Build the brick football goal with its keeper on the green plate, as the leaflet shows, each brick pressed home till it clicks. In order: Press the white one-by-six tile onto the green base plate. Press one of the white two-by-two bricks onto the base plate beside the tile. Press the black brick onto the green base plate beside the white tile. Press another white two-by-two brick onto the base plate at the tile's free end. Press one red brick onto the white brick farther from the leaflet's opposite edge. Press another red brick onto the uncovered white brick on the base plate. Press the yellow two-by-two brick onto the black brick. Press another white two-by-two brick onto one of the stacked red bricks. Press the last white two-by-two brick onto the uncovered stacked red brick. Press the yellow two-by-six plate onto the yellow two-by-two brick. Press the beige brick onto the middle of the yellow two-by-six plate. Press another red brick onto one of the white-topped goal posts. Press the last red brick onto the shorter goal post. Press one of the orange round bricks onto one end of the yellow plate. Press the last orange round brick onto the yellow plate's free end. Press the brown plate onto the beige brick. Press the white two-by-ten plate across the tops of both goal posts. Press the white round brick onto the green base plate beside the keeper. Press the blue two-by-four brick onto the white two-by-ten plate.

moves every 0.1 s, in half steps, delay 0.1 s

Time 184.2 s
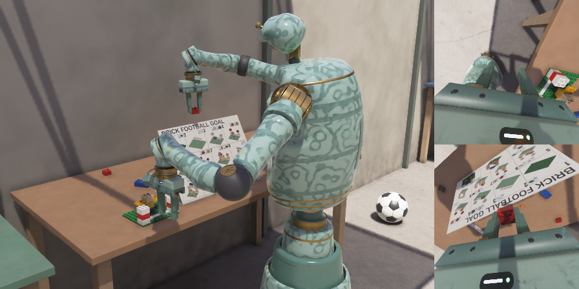C516 R478598699501600501411501454031e531558748 L465652569500600500430500571050e513604515

R478508402498490502500
R478514402498488502500
R478522404498488500500
R479528406500488500500
R479534408500488502500
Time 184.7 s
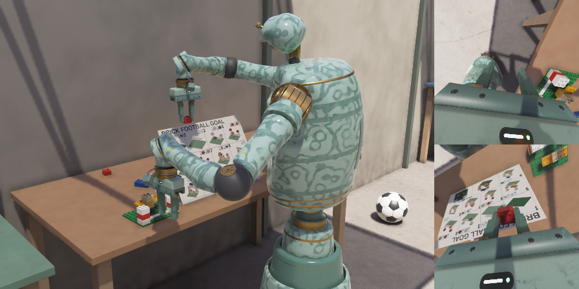C516 R471603670501600501418501443031e513559727 L465652569500600500430500571050e513604515

R479542408498490502500
R480550412498490500500
R482556418498490500500
R482562422498490502500
R483570426498490502500
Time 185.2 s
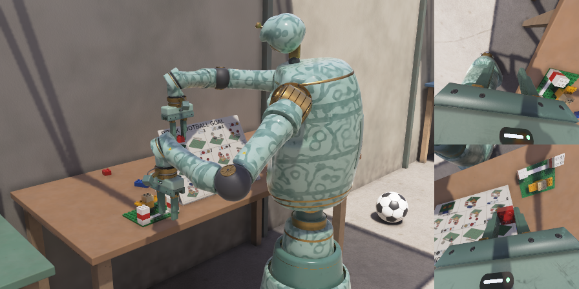C516 R466616648501600501423501436031e505566710 L465652569500600500430500571050e513604515

R486578436498492502500
R487586443498494502500
R488594454498494502500
R490596463
R495588479500498502500
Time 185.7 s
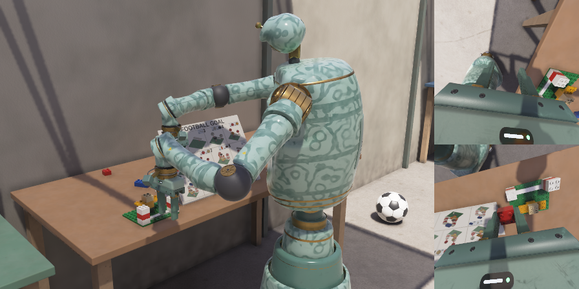C516 R462641631501600500428501431031e504584689 L465652569500600500430500571050e513604515

R498574490500498502500
R500556498
R500538500
R500522500
R500512500
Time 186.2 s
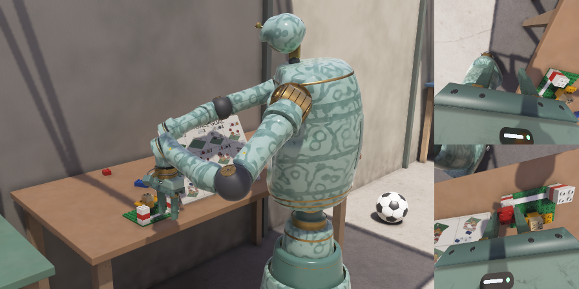C516 R461655629500600500428500430031e506592685 L465652569500600500430500571050e513604515

hold
R500502502
hold
hold
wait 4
R499500496
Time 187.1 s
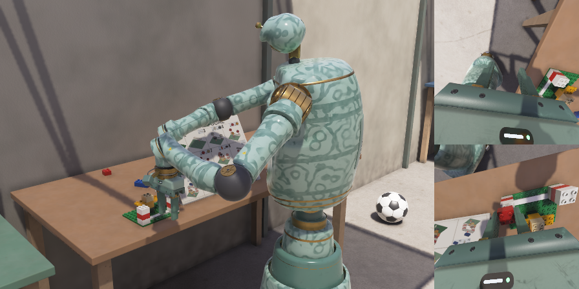C516 R461656629500600500428500430031e506593685 L465652569500600500430500571050e513604515

R498502492
R499504494
R502504498
R502506500
R502508502
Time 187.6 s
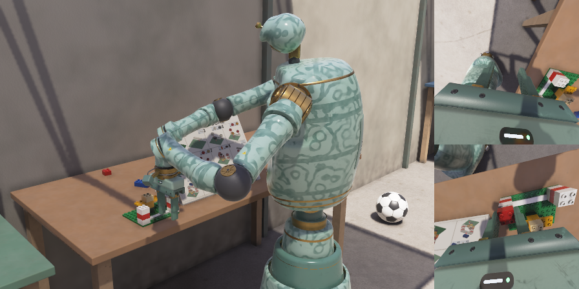C516 R461658628500600500428500430031e506594683 L465652569500600500430500571050e513604515

R502512500
R500516500
R500512500
hold
R500508500
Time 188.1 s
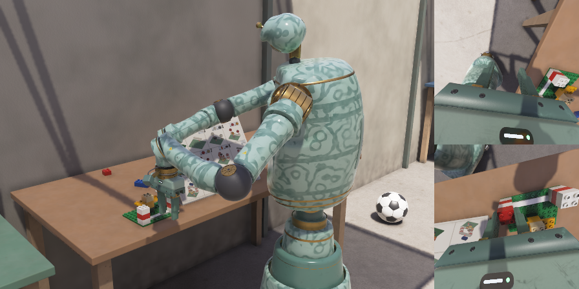C516 R461659628500600501428500430031e507594683 L465652569500600500430500571050e513604515

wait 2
Le505522511
Le512544524
Le515552529
Le516552533
Le515550538
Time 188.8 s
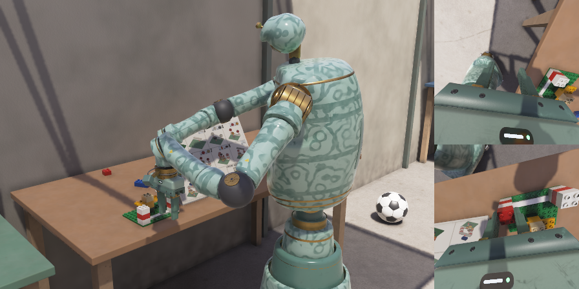C516 R461659628500600501428500430031e507595683 L465652569500600500430500571050e516615521

Le513544538
R500508500498500500500 L498502500
hold
hold
R500506500 L499498496
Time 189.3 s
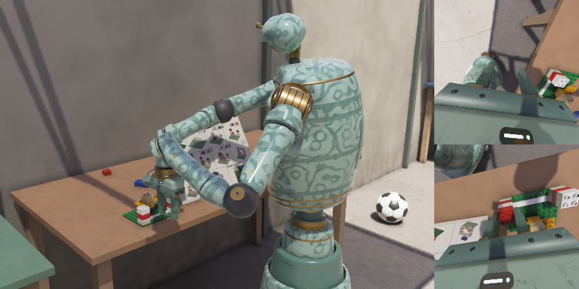C516 R461659628500600500428500430031e507595683 L465652569500600500430500571050e518621526

R500502500 L500498484498502500500
R500498500500500500519 L503496467e510482471
R500496500 L507494447e518466451
R502494500 L509492430e529466448
R502482500 L509490414e541474454
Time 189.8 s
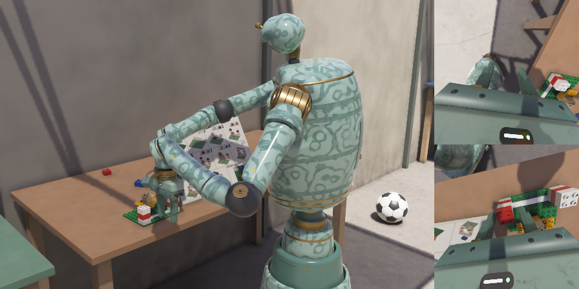C516 R461659628500600500428500430050e507594683 L465652560500600499430500572050e522615517

R500466502 L511492401e548480458
R501446506 L511492395e549484464
R503430512 L509492395e545486471
R508418525 L510492397500502498500e540490479
R513410540 L511492395e534496486
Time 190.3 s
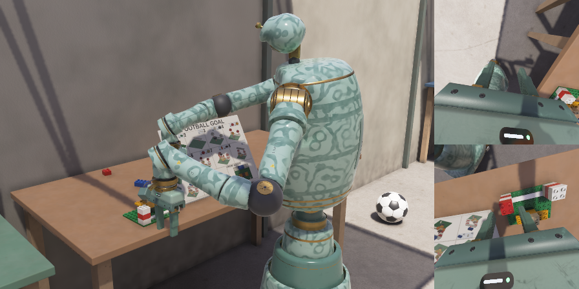C516 R461648629500600500428500430050e505589687 L468650535499600500430500572050e533612509

R519412555 L511494395e529500491
R521420567 L510496397498500500500e523502495
R525428574 L510496397e514504499
R526434580 L511498395e507506503
R528440586 L511500395e497506505
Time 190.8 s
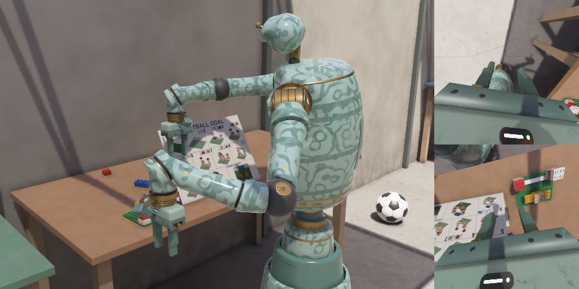C516 R467623647499600500428499430050e505573711 L470648503500600500431500572050e540612506

R528446590 L511502395e489504505
R529452592 L509506395e480500504
R531456593 L510510399e474494504
R532462595 L509514414e474490502
R532466597 L507518433e478490501
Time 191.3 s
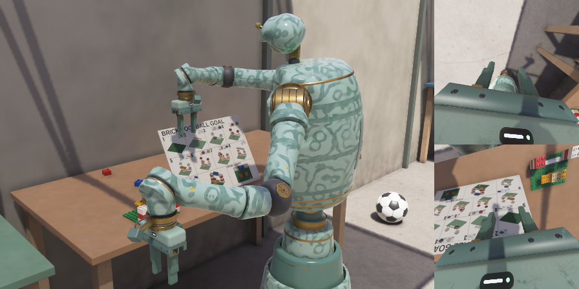C516 R475610671499600500428499430050e517565733 L473650475500600500431500572050e535610507

R531470600 L504520456
R531474600 L501520477
R533480601
R533484603 L500504500
R533488603
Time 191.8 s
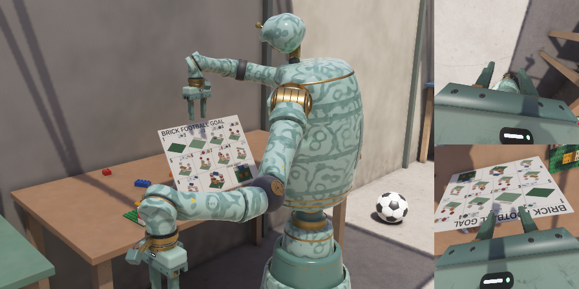C516 R484602698499600500428499430050e535562751 L474654466500600500431500572050e533609507

R533492601
R533498601
R533504603
R533510601
R533516599
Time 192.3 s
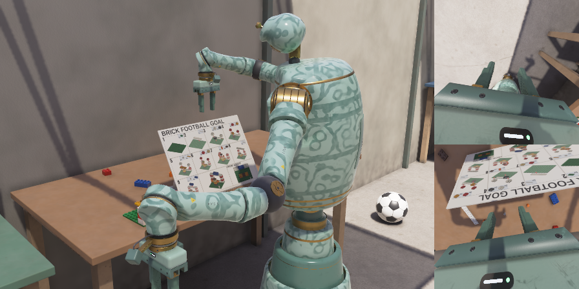C516 R492602723500600499428499430050e552564761 L474654466500600499431500572050e533609507

R532524597
R532530595
R531540593
R528548588
R527558582
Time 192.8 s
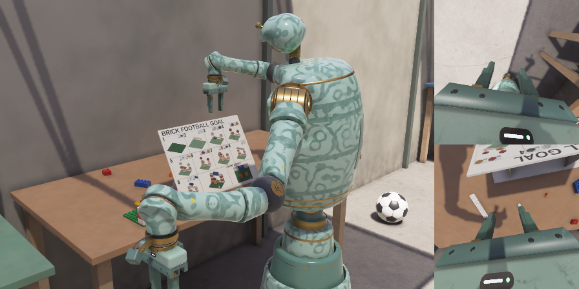C516 R501611753500600499428500430050e572569766 L474654466500600499431500572050e533609507

R525568574
R522578563
R518586553
R514594542
R511596530
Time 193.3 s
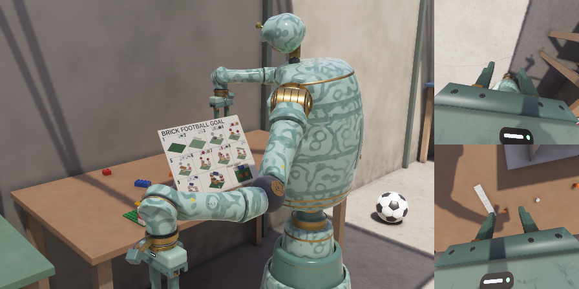C516 R507629770501600500428500430050e579572766 L474654466500600499431500572050e533609507

R506586517
R504572507
R500550502
R500532500
hold
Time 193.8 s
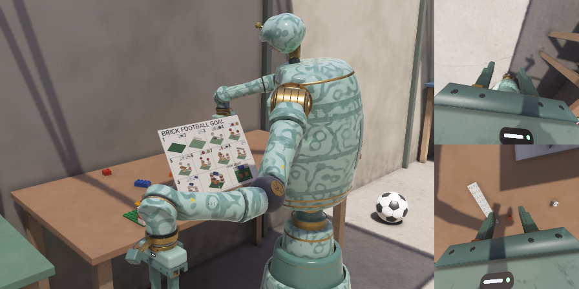C516 R509650775501600500428500430050e577577766 L474654466500600499431501572050e533609507

R500504498
hold
hold
R502498500
B500501496
B501503489
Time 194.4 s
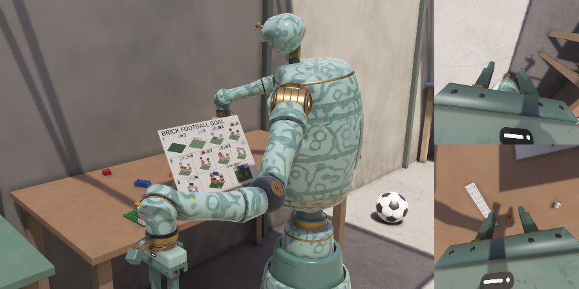C516 R509652775500600500428500430050e578577765 L474654466500600499431501572050e532609507

B502505481
B503507474
B504509466
B505510459
B505512452
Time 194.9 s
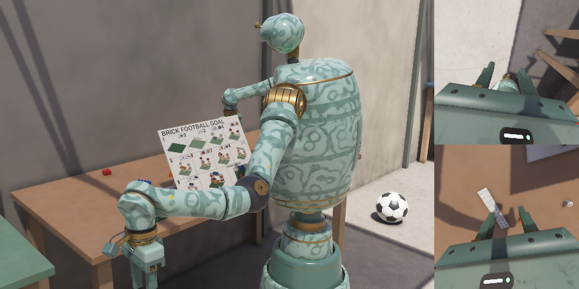C516 R519652778500600500423500436050e587577763 L459654473500600499437501578050e522609509

B506514446
B507515440
B508516436
B508518431
R500500500 B508519427
